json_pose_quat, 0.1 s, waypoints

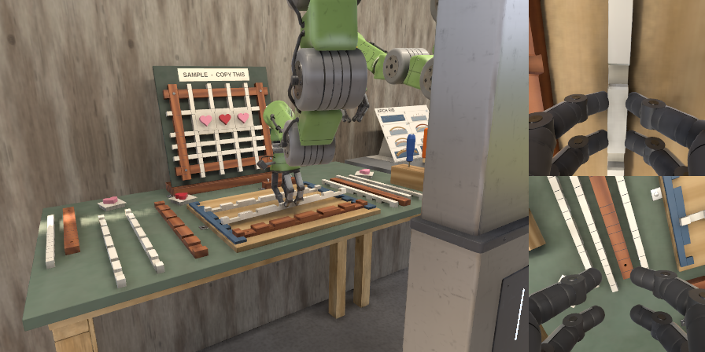R 555 -324 1104, 0 0 -100, 29 96 0, 23, tips 18 -20 146, 18 19 147, -18 19 147, -18 -19 147. L 427 43 887, -14 -2 -99, 99 0 -14, 10, tips 18 13 145, 18 -13 146, -18 -13 145, -18 13 145. Base. Camera -398 591 1210, 85 -48 -24, -50 -87 -3
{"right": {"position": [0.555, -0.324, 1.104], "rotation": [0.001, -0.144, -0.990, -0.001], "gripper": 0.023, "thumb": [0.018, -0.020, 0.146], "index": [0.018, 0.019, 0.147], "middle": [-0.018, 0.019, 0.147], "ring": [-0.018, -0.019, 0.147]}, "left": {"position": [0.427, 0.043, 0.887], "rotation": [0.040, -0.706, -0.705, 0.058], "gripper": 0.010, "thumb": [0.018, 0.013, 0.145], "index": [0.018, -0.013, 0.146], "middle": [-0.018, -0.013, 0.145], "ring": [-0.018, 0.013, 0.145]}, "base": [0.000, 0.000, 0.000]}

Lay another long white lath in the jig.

{"right": {"position": [0.555, -0.323, 1.104], "rotation": [0.002, -0.143, -0.990, -0.001], "gripper": 0.024, "thumb": [0.018, -0.020, 0.147]}, "left": {"position": [0.427, 0.046, 0.882], "rotation": [0.039, -0.705, -0.706, 0.056], "gripper": 0.000, "thumb": [0.018, -0.008, 0.134], "index": [0.018, 0.019, 0.127], "middle": [-0.018, 0.018, 0.127], "ring": [-0.018, -0.018, 0.127]}}
